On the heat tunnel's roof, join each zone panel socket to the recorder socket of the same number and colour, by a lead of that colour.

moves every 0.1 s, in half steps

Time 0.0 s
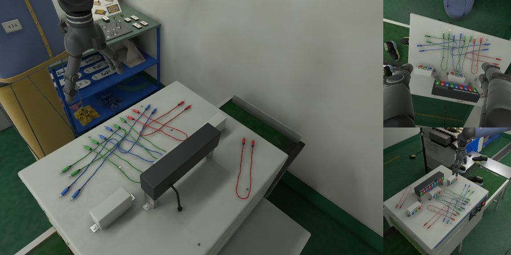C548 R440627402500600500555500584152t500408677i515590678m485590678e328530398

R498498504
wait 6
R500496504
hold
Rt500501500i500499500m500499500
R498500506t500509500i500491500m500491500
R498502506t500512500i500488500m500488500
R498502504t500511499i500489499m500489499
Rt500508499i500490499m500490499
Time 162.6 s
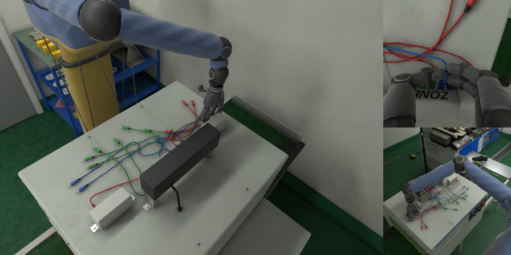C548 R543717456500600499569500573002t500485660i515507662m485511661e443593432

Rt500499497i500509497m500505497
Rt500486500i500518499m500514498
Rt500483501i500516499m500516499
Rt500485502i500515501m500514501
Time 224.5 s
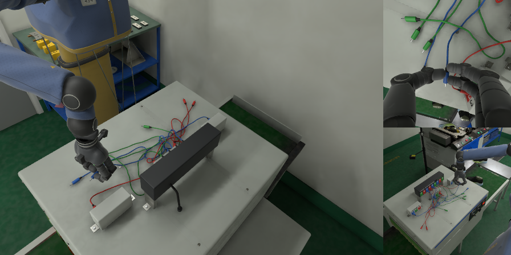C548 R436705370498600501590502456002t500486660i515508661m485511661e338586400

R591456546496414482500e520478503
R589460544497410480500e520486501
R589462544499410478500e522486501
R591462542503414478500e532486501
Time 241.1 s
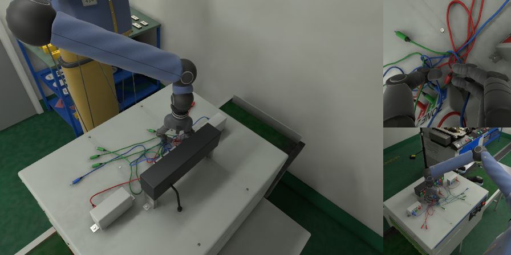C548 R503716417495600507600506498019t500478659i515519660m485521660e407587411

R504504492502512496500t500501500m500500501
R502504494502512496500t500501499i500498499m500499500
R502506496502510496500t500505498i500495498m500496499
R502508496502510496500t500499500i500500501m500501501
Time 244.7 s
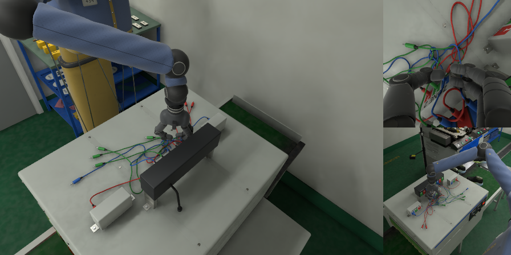C548 R501705414500600503600500497010t500484657i515516659m485516660e398581409

R471444535500486504500e488462506
R473458547498460502500t500499501e490460508
R478472559498432502500e500462512
R486484562500416502500e510468514
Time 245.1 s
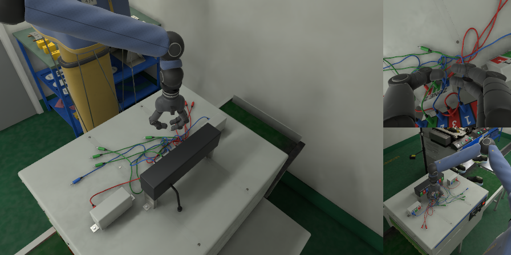C548 R496697424499600501595501532012t500482658i515517660m485516661e395572410

R490492558500414500500e510472514
R491498556500412500500e512474514
R493498552500412500500e514476514
R497500552500412500500e520478515
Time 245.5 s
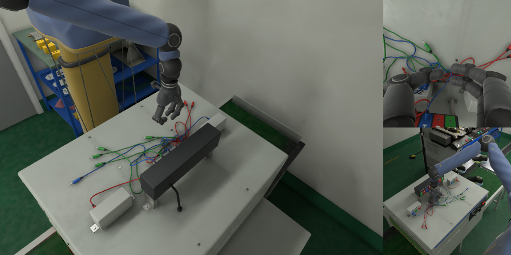C548 R494697433498600500563501578012t500482659i515517660m485516661e398565414

R501504554500412500500e522480517
R508508558500412500500e529484519
R512512560500414498500e533488519
R518514558500428498500
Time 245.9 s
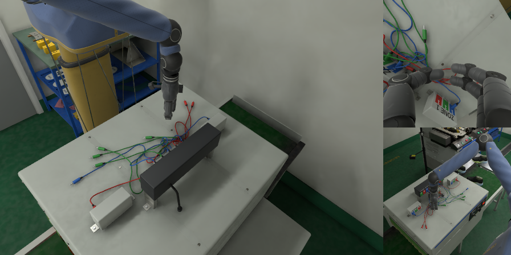C548 R496700446500600499497501600012t500482659i515517660m485516661e403561418

R515516552500450500500
R513512540500474500500
R509506526500490500500
R504502514
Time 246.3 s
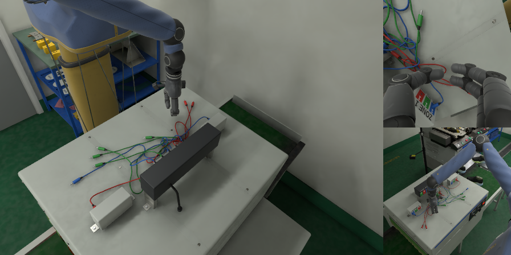C548 R498703453499600499479501598012t500482659i515517660m485516661e409560421

R500500508
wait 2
R500498504
hold
R502500504
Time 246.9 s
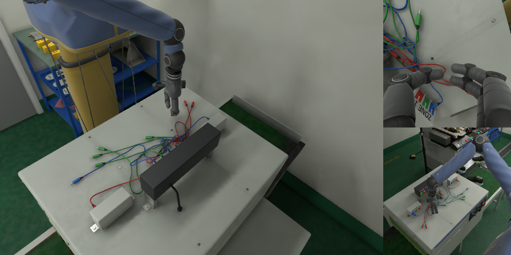C548 R498703453500600499480501598012t500482659i515517660m485516661e410561421

R508506502500494500500
R518518502500486500500
R524534501500480500500
R526548501502478498500e528550495
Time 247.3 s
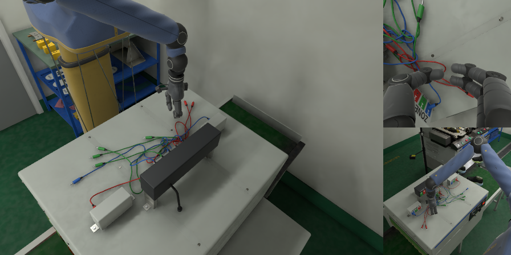C548 R501706453500600499473501596012t500482659i515517660m485516661e414564422

R522554501502482498500e518566484
R514556500500488498500e516564486
R506546500498494498500
R502536504
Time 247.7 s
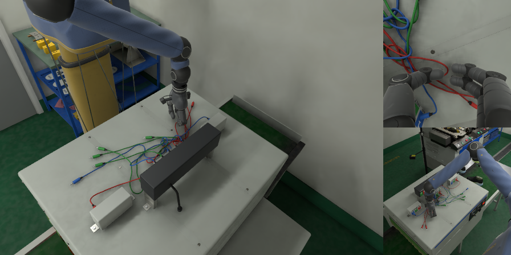C548 R505718452500600500463500593012t500482659i515517660m485516661e417574420

R500524506
R498516506500500500500
R496506508
R494502514
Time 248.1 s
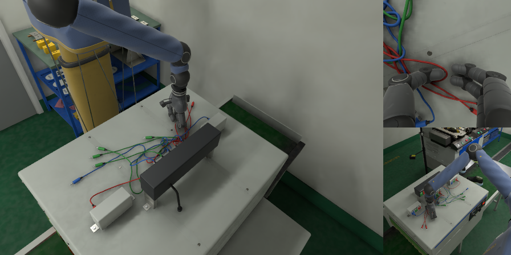C548 R505723452500600500462500593012t500482659i515517660m485516661e418577419

R493498520
R489498526
R487498532
R487498534m500501499
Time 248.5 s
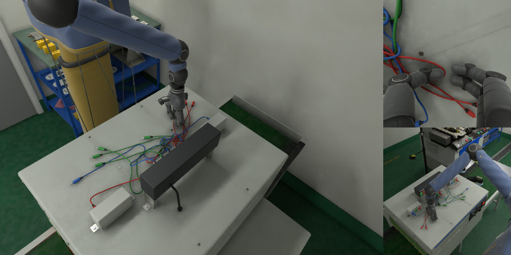C548 R503723457500600500462500593012t500482659i515517660m485516660e418578419

R489498532
R491498528m500501500
R493498522
R494498516
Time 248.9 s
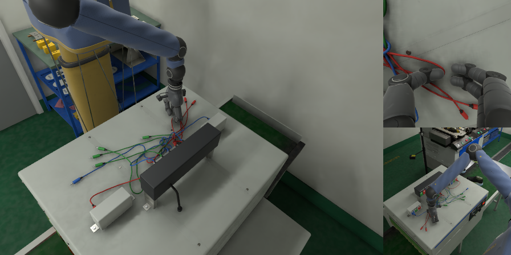C548 R501723462500600500462500593012t500482659i515517660m485517660e419578419

hold
R498498506
hold
hold
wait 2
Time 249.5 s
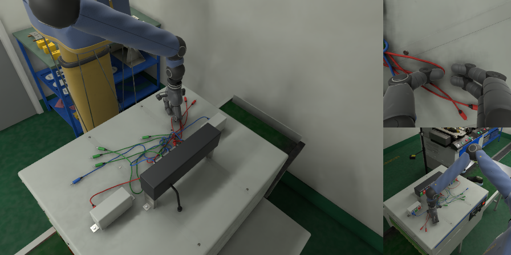C548 R500723463500600500462500593012t500482659i515517660m485517660e419578419

R498498508e502496502
R494498512t500499500e502498502
R494498514
R494498514
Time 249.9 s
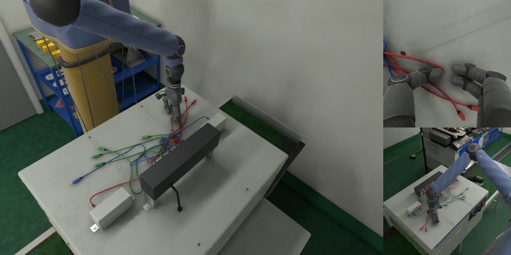C548 R499723465500600500462500593013t500481659i515517660m485517660e419577420

R494498514m500499500
R494498514
R494498514t500501499
R494498514
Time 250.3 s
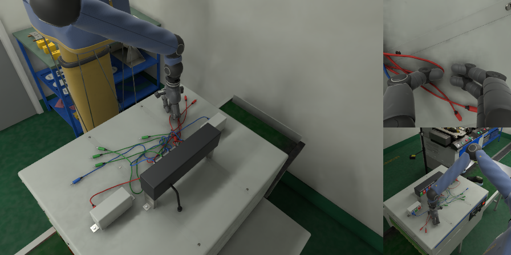C548 R498723467500600500462500593013t500481658i515517660m485516660e419577420

R494498514t500502500
R494498514
R494498514
R494496514
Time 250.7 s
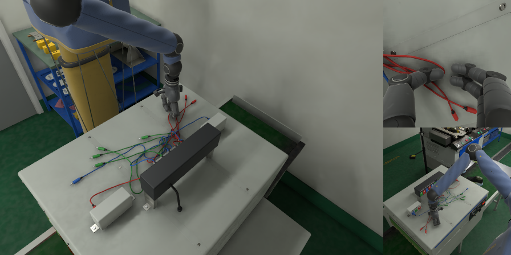C548 R497723469500600500462500593012t500482659i515517660m485516660e420577420

R494498514
R494498514
R494498514
R494498514
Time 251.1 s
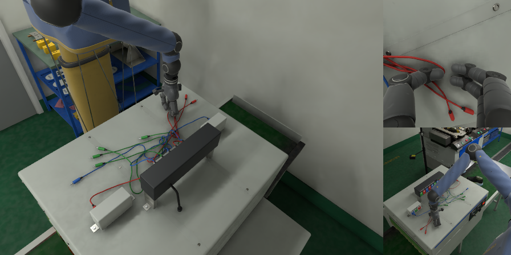C548 R496723471500600500462500593012t500482659i515517660m485516660e420577420

R494498514
R494498514
R494498514
R494498514
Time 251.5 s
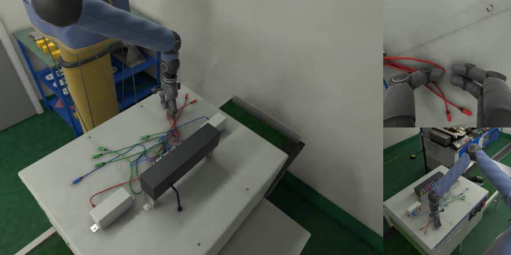C548 R495723473500600500462500593012t500482659i515517660m485516660e420577420

R494498514
R494498514t500500499
R494498514
R494498514e502496502
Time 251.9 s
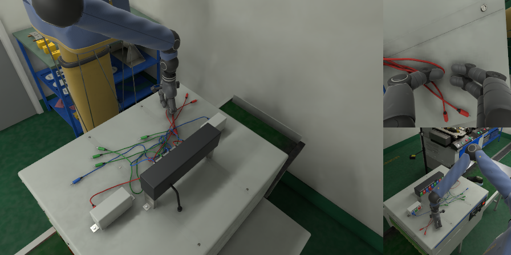C548 R493723476500600500462500593013t500481658i515517660m485516660e421578420

R494498514e502496502
Re500502498
R498498506
hold
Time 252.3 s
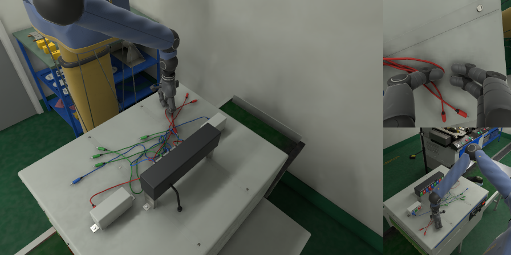C548 R493723477500600500462500593013t500481658i515517660m485516660e421577421

Rt500502500
hold
hold
R496498508
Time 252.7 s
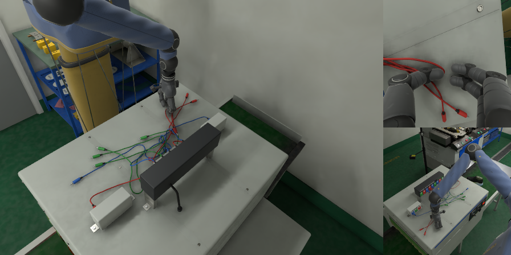C548 R493723477500600500462500593012t500482659i515517660m485516660e421577421

R490498514
R486498518
R483498522
R479498525t500502499
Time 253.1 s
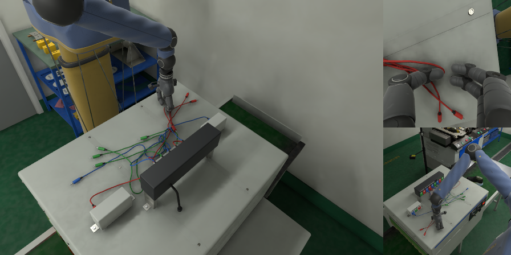C548 R490723480500600500462500593012t500482659i515517660m485516660e421577421

R479498527
R481498523
R485498520
R490498514
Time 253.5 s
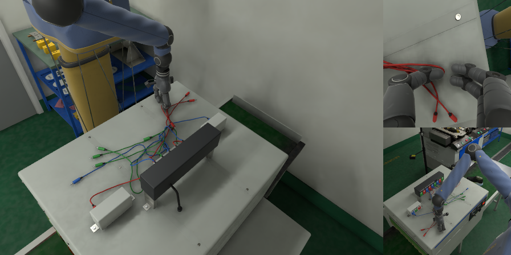C548 R486723484500600500462500593012t500482659i515517660m485516660e421577421

R492498512
hold
Rt500503498
hold
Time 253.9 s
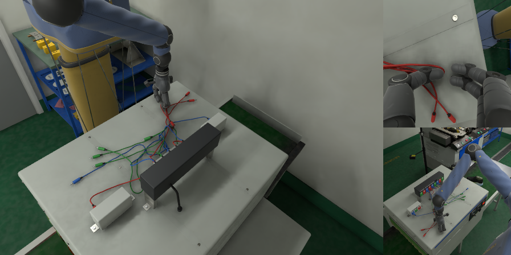C548 R485723484500600500462500593012t500482659i515517660m485516660e421577421

hold
hold
R504498496t500493498i500508500m500509500
R508496488t500491498i500509500e494496498
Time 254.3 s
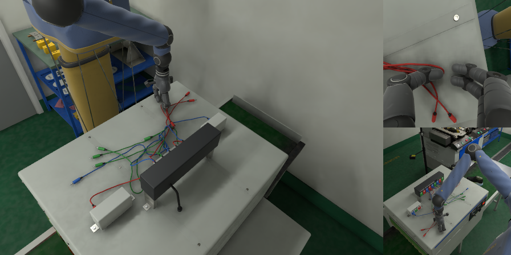C548 R486723483500600500462500593019t500479658i515520660m485520660e421577420

R512488482t500490499m500508500
R515478480t500493500
R516466482
R512456482500502500500t500500501
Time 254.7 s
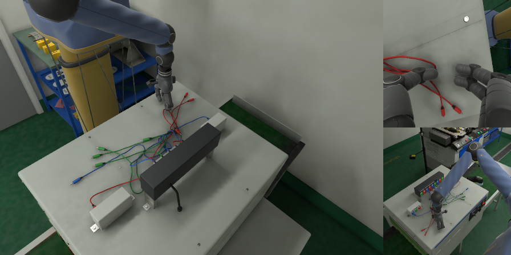C548 R489718479500600500462500593033t500470657i515525660m485525660e418574420

R511446480500518500500t500502501
R511444474500538500500t500503501e472476493
R515452462500560500500e472484491
R515462450500574500500
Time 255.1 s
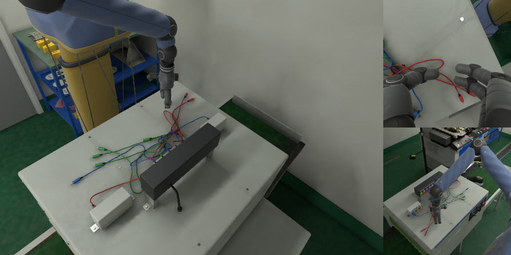C548 R492708471500600500494500600030t500473658i515526660m485525660e413569419

R515476444500582500500
R513482444500586500500e476518483
R513486444498586500500e480518485
R515484444498586500500e480518485
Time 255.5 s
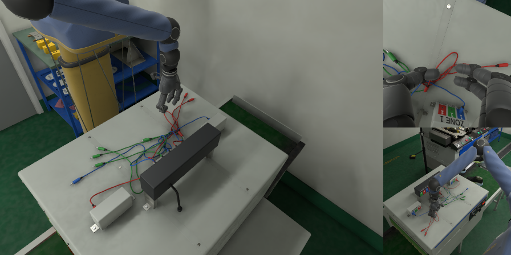C548 R494704458500600500553500585030t500473658i515526660m485525660e407571415

R515488444500584500500e482522484
R516490442500578500500
R517496444500564500500
R517502452498546500500
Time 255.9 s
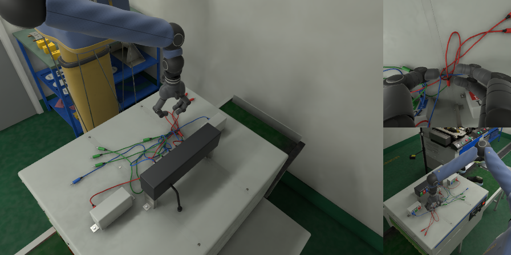C548 R498703447500600501586500550030t500473658i515526660m485525660e403575412

R513504466498526500500
R512504482
R506502492
hold
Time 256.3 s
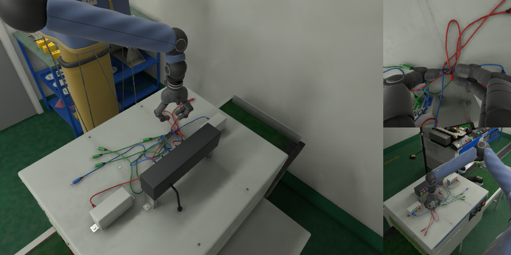C548 R500704441500600500592500540030t500473658i515526660m485525660e403578412

R500498502
hold
hold
R510504496502494504500t500504500i500495500m500495500
R522514485504488508500e538508515
